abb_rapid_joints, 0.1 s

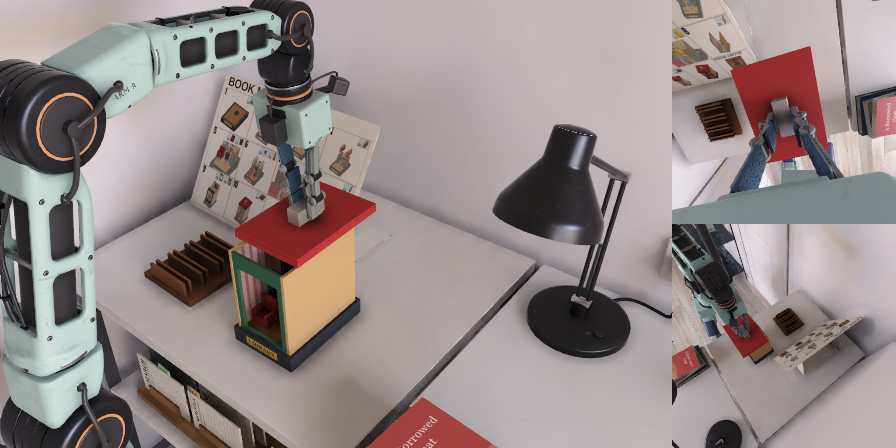R joints -20 6 -3 92 0 77 5, 458 138 259, 9 2 -100, 23 -97 0, 23. Torso joints 184. Base. Camera -19 -599 817, 48 67 -57, 80 -60 -3
MoveAbsJ [-20.5,6.5,-2.5,91.5,-0.3,77.0,4.6], vmax, fine, tool0;
g_MoveTo 23.1;
Set_torso [183.9];
Set_base [0.0,0.0,0.0];

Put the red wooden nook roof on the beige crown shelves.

MoveAbsJ [-21.6,5.1,-1.5,94.6,0.1,75.5,6.1], vmax, fine, tool0;
g_MoveTo 0.0;
Set_base [0.0,0.1,0.0];
